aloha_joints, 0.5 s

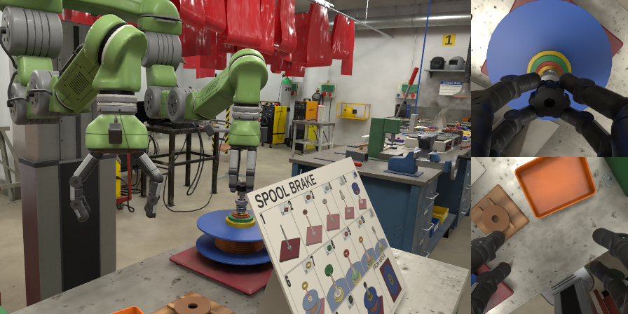R joints 10 2 88 24 125 138 -118, 563 -295 1053, 8 -5 -100, -58 -82 0, 84, tips 18 -50 147, 18 50 147, -18 50 147, -18 -50 147. L joints -19 16 63 36 116 152 80, 565 29 1036, 0 0 -100, -56 83 0, 16, tips 19 16 145, 18 -16 145, -18 -18 146, -18 17 145. Torso joints 768. Base. Camera 1067 -647 1254, -60 78 -18, 78 62 5
[-0.336, 0.277, 1.095, 0.626, 2.028, 2.654, 1.389, 0.13, 0.019, 0.016, 0.145, 0.018, -0.016, 0.145, -0.018, -0.018, 0.146, -0.018, 0.017, 0.145, 0.181, 0.027, 1.531, 0.412, 2.190, 2.405, -2.061, 0.67, 0.018, -0.050, 0.147, 0.018, 0.050, 0.147, -0.018, 0.050, 0.147, -0.018, -0.050, 0.147, 0.768, 0.000, 0.000, 0.000]

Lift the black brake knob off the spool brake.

[-0.334, 0.275, 1.082, 0.646, 2.016, 2.669, 2.397, 0.01, 0.019, 0.009, 0.143, 0.018, -0.007, 0.142, -0.018, -0.005, 0.141, -0.018, 0.005, 0.141, 0.180, 0.023, 1.530, 0.416, 2.192, 2.402, -2.058, 0.67, 0.018, -0.050, 0.147, 0.018, 0.050, 0.147, -0.018, 0.050, 0.147, -0.018, -0.050, 0.147, 0.769, 0.000, 0.000, 0.000]
